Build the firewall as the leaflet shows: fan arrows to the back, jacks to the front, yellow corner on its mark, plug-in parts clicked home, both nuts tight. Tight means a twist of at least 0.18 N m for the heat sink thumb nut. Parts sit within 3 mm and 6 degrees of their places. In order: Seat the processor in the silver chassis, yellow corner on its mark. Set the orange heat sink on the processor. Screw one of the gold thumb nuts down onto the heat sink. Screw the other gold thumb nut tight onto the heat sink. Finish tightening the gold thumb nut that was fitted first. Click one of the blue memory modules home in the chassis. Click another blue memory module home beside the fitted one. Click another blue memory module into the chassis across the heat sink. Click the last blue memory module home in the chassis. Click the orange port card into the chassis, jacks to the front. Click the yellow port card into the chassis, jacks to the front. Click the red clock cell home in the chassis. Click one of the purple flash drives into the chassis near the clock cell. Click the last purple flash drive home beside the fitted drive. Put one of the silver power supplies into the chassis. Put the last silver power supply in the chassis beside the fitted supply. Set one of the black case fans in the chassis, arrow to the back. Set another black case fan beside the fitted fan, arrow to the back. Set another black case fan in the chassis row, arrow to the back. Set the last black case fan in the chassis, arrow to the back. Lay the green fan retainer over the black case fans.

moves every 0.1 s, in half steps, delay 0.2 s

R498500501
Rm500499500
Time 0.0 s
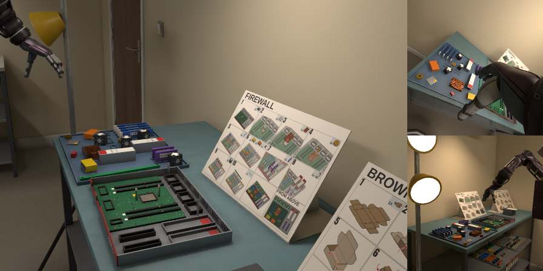C520 R377568559500600500596500527081t513490603i518589604m503590605r489590602l476588586e369494493

Ri498500500m500484499r500491501l500498501
Ri496500500m500463488r500464495l502480506
Ri496500500m501452468r502446473l505455497
Ri497500500m502463463r502455456l506448474
Rm502483472l504466460
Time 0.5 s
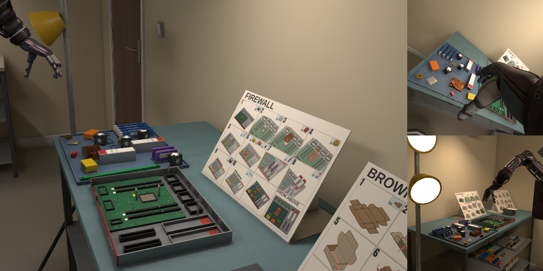C520 R377568559500600500596500528074t513490603i515589604m503563600r489567602l477577590e369494493

Rr501496480l502488467
Rm500498494l500499487
Rm500500496r500500496l500500496
Rr500501496l500500498
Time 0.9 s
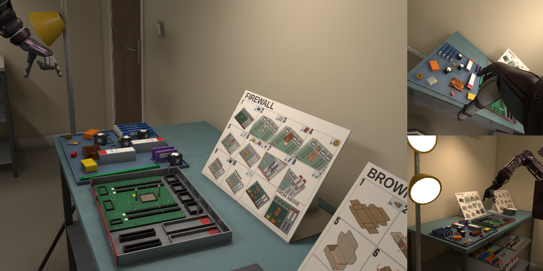C520 R377568559500600500596500527061t513489603i513589604m505537566r492533560l482532553e369494493

R494504502502502506500
R488508502502504514500e504504499
R482512503505508524500e505504496
R477516507507512531500e507506496
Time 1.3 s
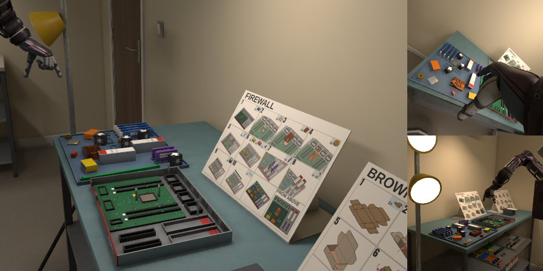C520 R377569559497600501596502527061t513489603i513589604m505537563r492534556l482532551e369494493

R468518512510514541500e513510494
R462516518513518550500e517512493
R459508525520524559500e518514490
R459498536526530563500e520516490
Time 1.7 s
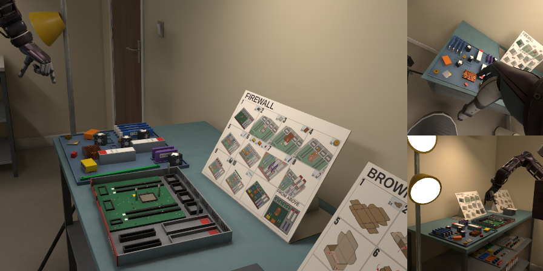C520 R371572561474596508595524519061t513489603i513589604m505537563r492534555l482532550e370496492

R462484547529534568500e522520489
R472468559535540573500e523522487
R492454569541548573500e524524484
R516440574546558574500e526526484
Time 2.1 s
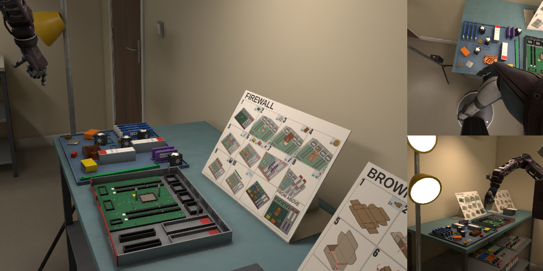C520 R362570570439571534578563508061t513489603i513589604m505537563r492534555l482532550e374499490

R544430576548566575500e526528484
R571426575547574578500e528532487
R585430572543584585500e525536494
R584444571533592603500e525544507
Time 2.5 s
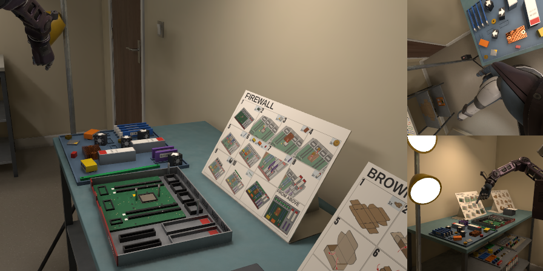C520 R367556586438519576539591509061t513489603i513589604m505537563r492534555l482532550e379504487

R570468566525594622500
R554496559517592643500
R538526549510590656500
R522554537501586661500
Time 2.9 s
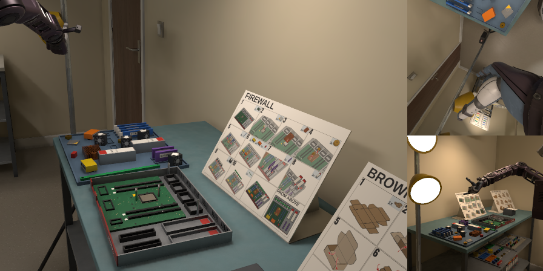C520 R385544601502475597476594525061t513489603i513589604m505537563r492534555l482532550e384512489

R505576522495580656500e510564539
R490590509489578650500e509568531
R482596495482574639500e508568525
R478598484478570626500e505564522
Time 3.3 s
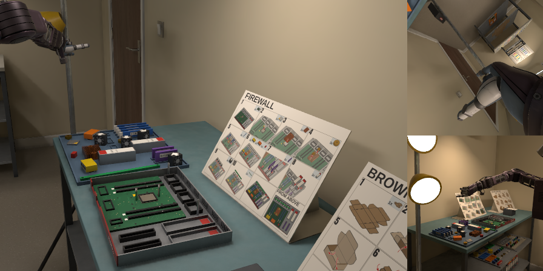C520 R392558607566518573426530560061t513489603i513589604m505537563r492534555l482532550e386524497

R485598471474566613500e506566513
R495596462470562599500e507566502
R503590455469554585500e507564496
R502580453469546570500e505560496
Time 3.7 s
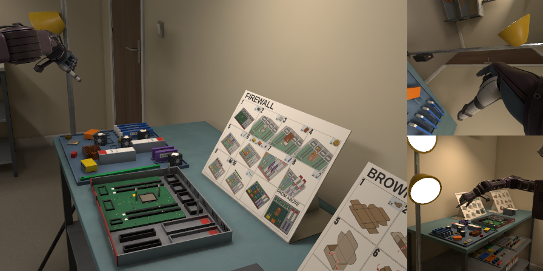C520 R389580601548581533458488590061t513489603i513589604m505537563r492534555l482532550e388538501

R499566456471536557500e503552491
R496548466477526542500e501538491
R495532476486518529500e501528496
R494516487492508515500
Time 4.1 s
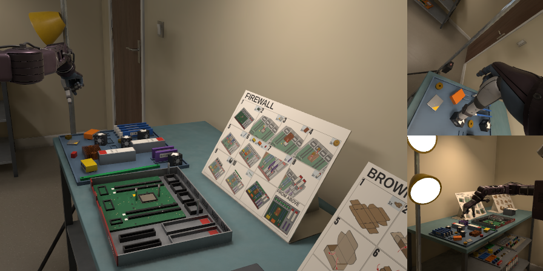C520 R388596591509599505492496600061t513489603i513589604m505537563r492534555l482532550e389550500

hold
hold
hold
hold
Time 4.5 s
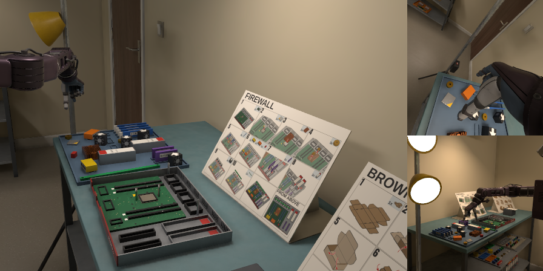C520 R387599589499600500498500600061t513489603i513589604m505537563r492534555l482532550e389554499

hold
R496498501
hold
R496498501
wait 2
R498524501t500503501i500497501
R498552501t500509500i499490499
R498582501t500511497i500489497
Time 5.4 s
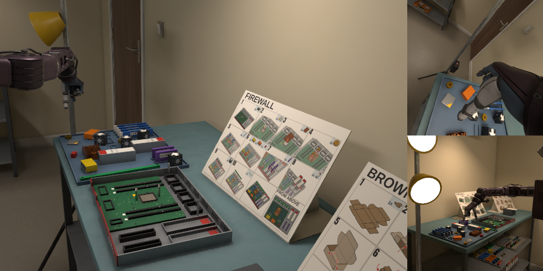C520 R387599589500600500498500600061t513489603i513589604m505537563r492534555l482532550e389554499

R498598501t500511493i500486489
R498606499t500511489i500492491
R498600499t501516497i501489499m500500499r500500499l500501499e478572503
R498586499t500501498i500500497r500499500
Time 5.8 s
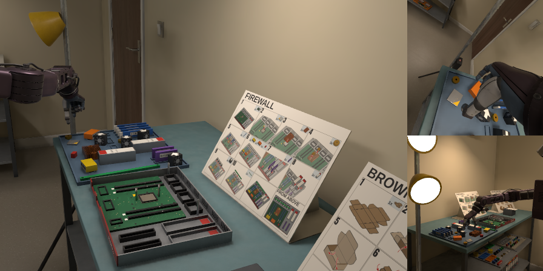C520 R387617589500600500498500600040t513502600i513573598m505537563r492534555l482532550e387563500

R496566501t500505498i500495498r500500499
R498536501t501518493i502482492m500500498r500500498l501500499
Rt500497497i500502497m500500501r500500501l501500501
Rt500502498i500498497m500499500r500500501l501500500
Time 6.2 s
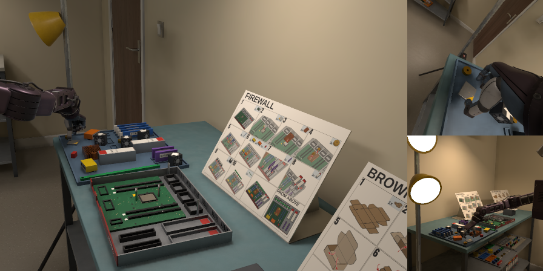C520 R387633589499600500498500600029t513511595i513567594m505537562r492534555l482533549e383575501

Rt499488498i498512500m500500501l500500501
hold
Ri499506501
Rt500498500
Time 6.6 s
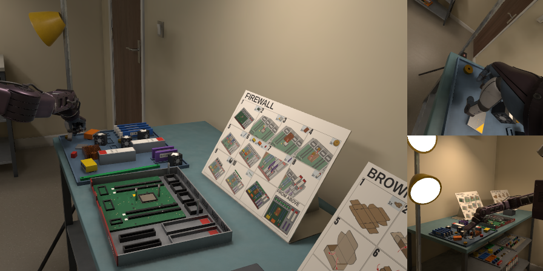C520 R387633589500600500498500600027t513512592i513566592m505536562r492534555l482533550e383576501

R498494501i500501500
R498476501
R501460498
R509454489500502500500
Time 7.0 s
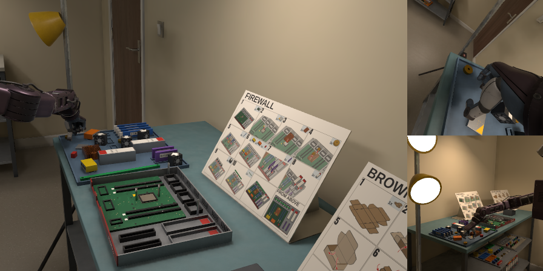C520 R387633589500600500498500600032t513509592i512570592m505537562r492534555l482533550e383576501

R521460481500504500500
R535476471
R541492462500502500500
R536510466500502500500
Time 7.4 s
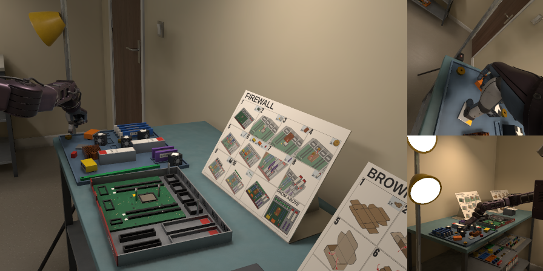C520 R390624586500600500500500600032t513509592i513570592m505537562r492534555l482533550e386571498

R526522475500502500500
R513534488
R505536496
R498524501
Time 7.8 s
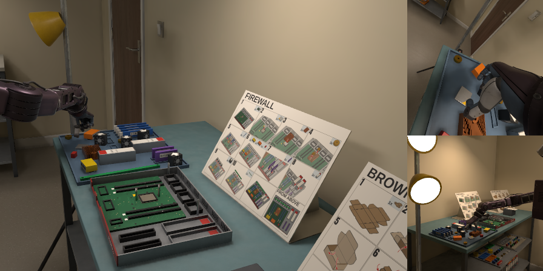C520 R397627580500600500501500600032t513509592i513570592m505537562r492534555l482533550e388572492

hold
hold
hold
R497502497
R496506495
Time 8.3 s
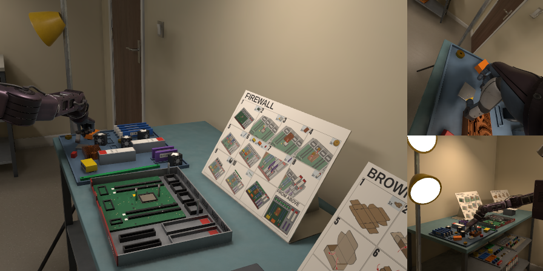C520 R397631580500600500501500600032t513509592i513570592m505537562r492534555l482533550e387575492

R496516495
R497522497
R498528501e493510504
R498526501e494510506
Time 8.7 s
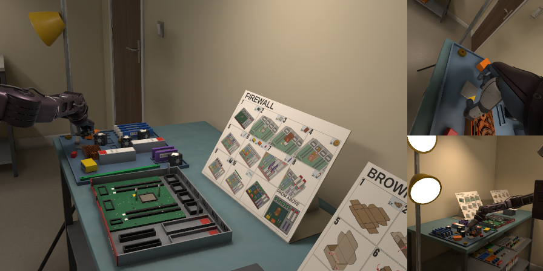C520 R397633579500600500501500600032t513509592i513570592m505537562r492534555l482533550e386576492

R498524501e495508504
R496518501
R498510501
R498506501499500498500
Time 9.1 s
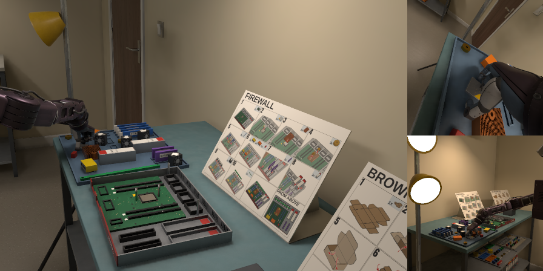C520 R397638579500600500501500600033t513508592i513570592m505537562r492534555l482533550e385578493

hold
Rt501504500i501495500
Rt501505499
hold
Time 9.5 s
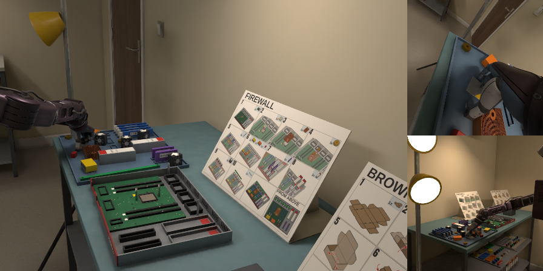C520 R397639579501600500501500600033t513509591i513570592m505537562r492534555l482533550e385578493

Ri500495500
Rt500505500i500495500
Rt500504500
Ri501495500
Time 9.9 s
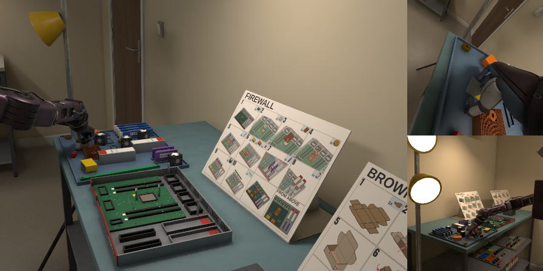C520 R397639579501600501501499600026t514513590i513567591m505537562r492534555l482533550e385578493

Ri500495500
hold
Rt499499500i500498500
Rt500501499i501496499m500500497r500500498l500500498
hold
Rt501504499i501495499r500500497
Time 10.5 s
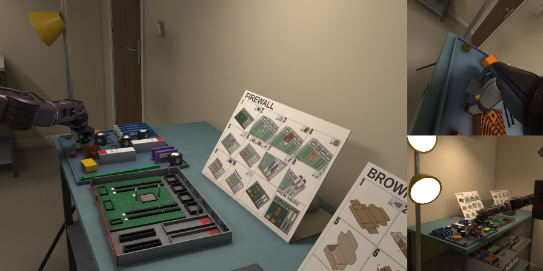C520 R397639579501600501501499600022t513516591i513564591m505537562r492534555l482533550e385578493

Rm500500497l501500498
Rr500500498
Rm500500497r500500498l501500498
Rm500500497r500500498l500500498
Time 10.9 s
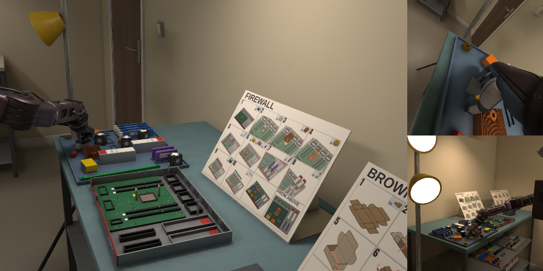C520 R397639579501600500501500600021t514517590i514563590m505537558r492534552l482533547e385578493

Rr500500498
R498494499r500501498l500500498
R498482499
R498462501
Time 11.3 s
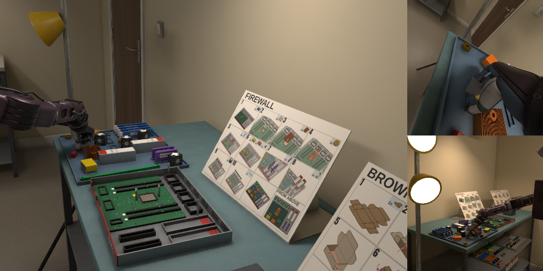C520 R397639579501600500501500600021t514517590i514563590m505537555r492533550l482533546e385578493

R498444501
R498436501i500496500m500501499r499501499l500501500
R498438501
R498454501
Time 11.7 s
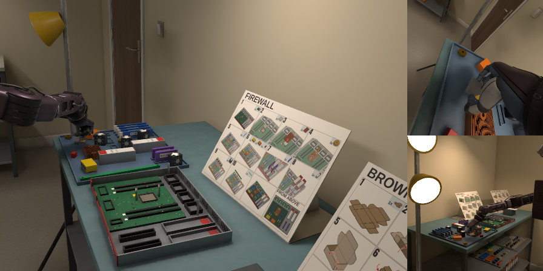C520 R397631579501600500501500600021t514516590i514563591m505537555r492534549l482533544e387575492

R498474501
hold
hold
hold
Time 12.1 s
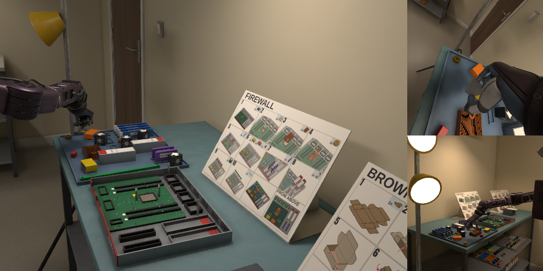C520 R397623579501600500501500600021t514516590i514563592m505538554r491535548l482534544e389570491

B501502504
B502506516
B504512534
B506518551
B508523562
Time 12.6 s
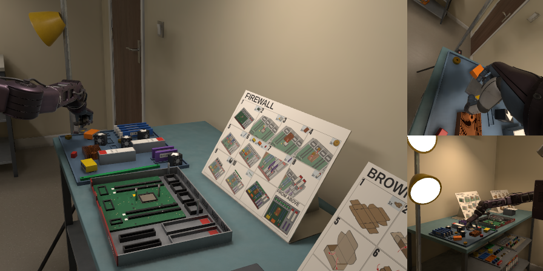C520 R396623581501600500499500600021t514516590i514563592m505538554r491535548l482534544e389570493

B509526568
B509526568
B508523563
B506519553
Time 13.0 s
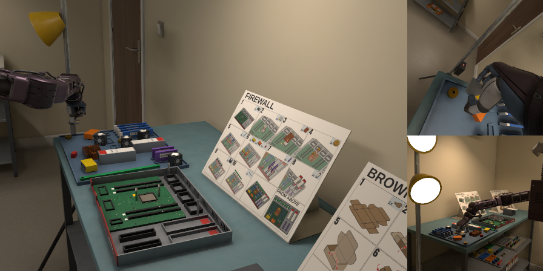C520 R382623607500600500483500599021t514516590i514563592m505538554r491535548l482534544e389570519

B505514538
B503507519
hold
hold
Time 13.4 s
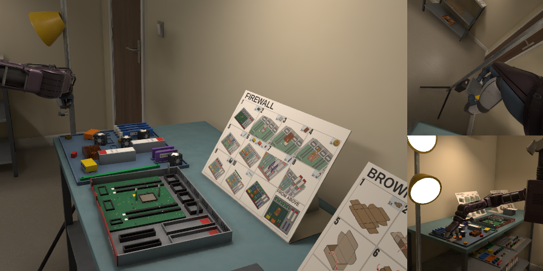C520 R364623629501600500468500595021t514516590i514563592m505538554r491535548l482534544e386570543

hold
hold
hold
R501492496500502500500
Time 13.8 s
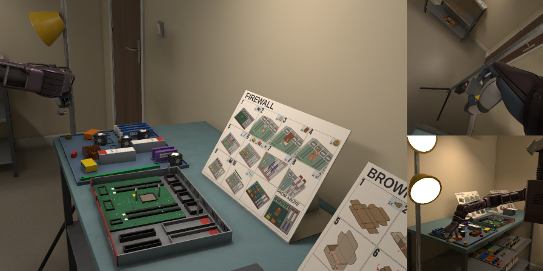C520 R364623630501600500467500594021t514516590i514563592m505538554r491535548l482534544e386570544

R507484488500508500500
R518484471500518500500
R529492458500526500500
R539498444500534500500
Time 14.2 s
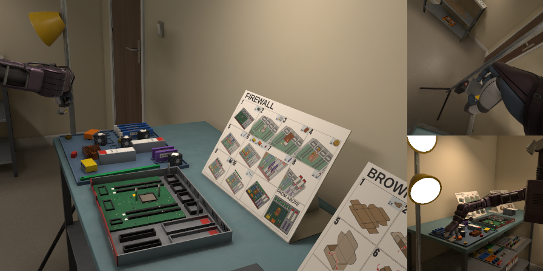C520 R364622629500600500469500595021t514516590i514563592m505538554r491535548l482534544e387570543

R544500439500538500500
R545500436500540500500
R545500436500540500500
R546500438498540501500
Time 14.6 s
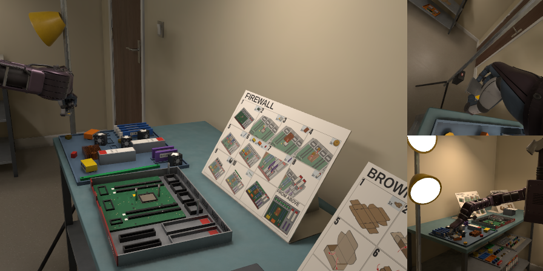C520 R372621619500600500491500600021t514516590i514563592m505538554r491535548l482534544e394570532

R546500438498540501500
R546498438499540498500e515500441
R545498436499540498500e514498442
R545500436498540501500
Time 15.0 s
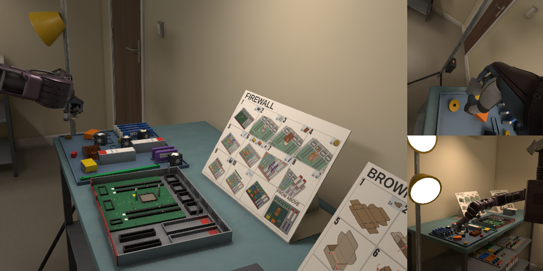C520 R382621606500600500519500598021t514516590i514563592m505538554r491535548l482534544e398571518

R543500437498538501500
R544500439499538498500
R546500438499540498500
R548500437500540500500t500504500i501495498
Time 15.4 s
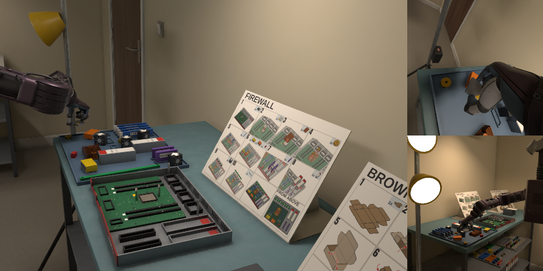C520 R391621592500600500545500589021t514516590i514563592m505538554r491535548l482534544e400572506

R546498438500540500500e502494451
R545500436498540501500e503486455
R544498439498540501500e505472463
R544498439498540499500e507462462
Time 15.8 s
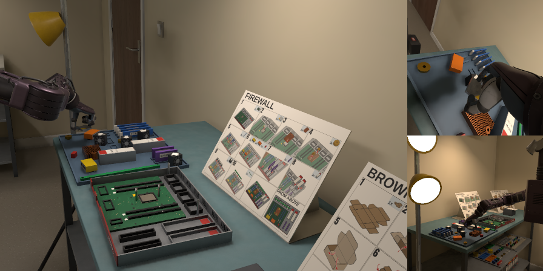C520 R401621579500600500569500573021t514516591i514562591m505538554r491535548l482534544e400572496

R546498438499540498500e506458465
R546498438500540500500e504460465
R548498437500540500500e503460468
R546498438498540501500e502460472
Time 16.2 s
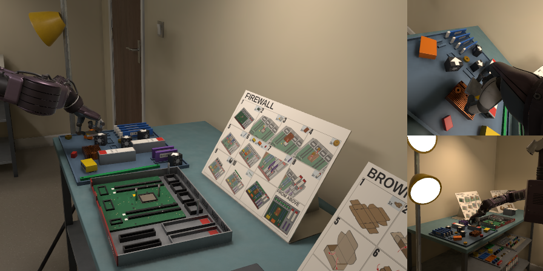C520 R410621566500600500586500551021t514516591i514562591m505538554r491535548l482534544e401565488

R546498438498540499500e501464475
R546498438499540498500e499464477
R545500436500540500500e498466480
R546498438500540500500e499462482
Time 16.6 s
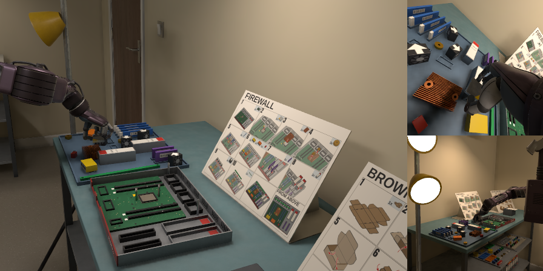C520 R420621553500600500597500524021t514516591i514562591m505538554r491535548l482534544e402558482

R546498438500538500500e497474482
R546498438498540499500e495482478
R545498436498540499500
R546498438500540500500
